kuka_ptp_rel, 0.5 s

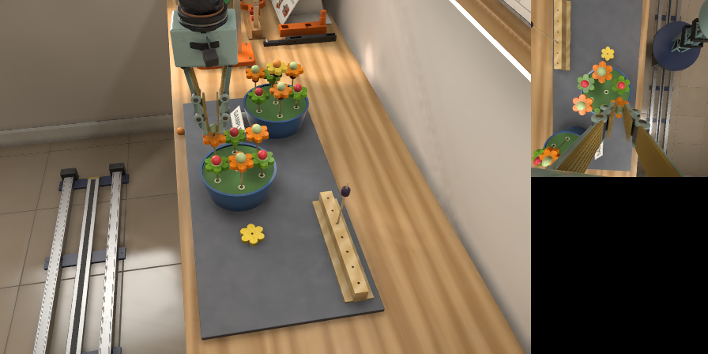R joints -41 34 111 0 35 -44, 561 460 1000, 0 0 -100, -100 8 0, 20. Torso joints 153. Camera 534 -356 1648, 12 69 -71, 99 -17 1

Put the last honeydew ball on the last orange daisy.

PTP_REL {A1 0.00, A2 0.72, A3 0.28, A4 0.00, A5 -1.00, A6 0.00}
GRIP(19.0)
